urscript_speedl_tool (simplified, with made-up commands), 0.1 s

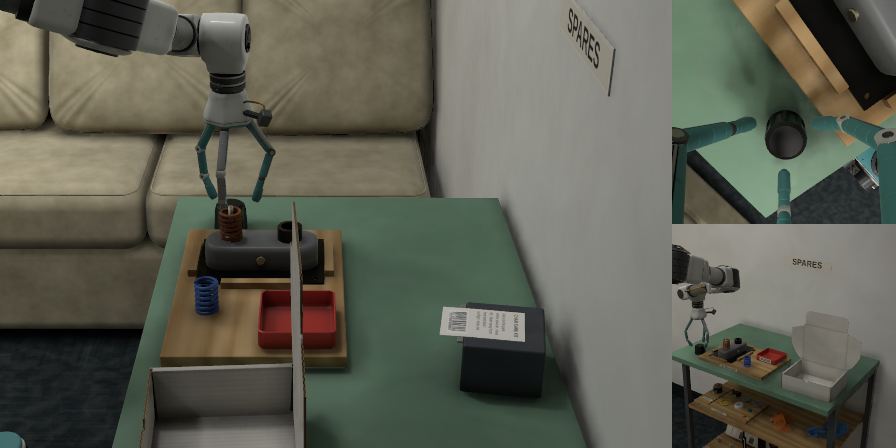R -173 807 1753, 0 100 0, -93 0 -37, 74, tips 0 -43 200, 38 22 199, -37 22 199. Base. Camera 862, 0 44 90, 100 -1 0

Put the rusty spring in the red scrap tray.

speedl(in_tool([0.082, 0.030, -0.197, 0.32, 0.01, -0.04]), a=5)
rq_move(156)
set_thumb([0.000, 0.025, -0.005])
set_index([-0.027, -0.015, -0.005])
set_middle([0.024, -0.014, -0.005])
set_base([0.000, 0.000, 0.00])
